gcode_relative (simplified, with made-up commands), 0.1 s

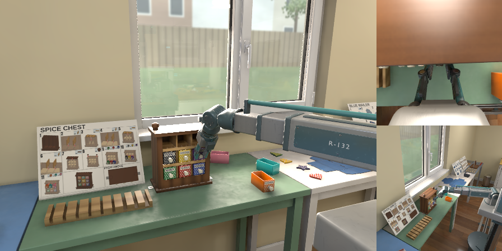R 717 267 950, 57 1 -82, 2 -100 0, 28. Base. Camera -249 652 1318, 92 -31 -23, -32 -95 0

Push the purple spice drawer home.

G91 G1 X-11.9 Y-3.7 Z3.5 A-0.1 B0.2 C0.1 S28.5
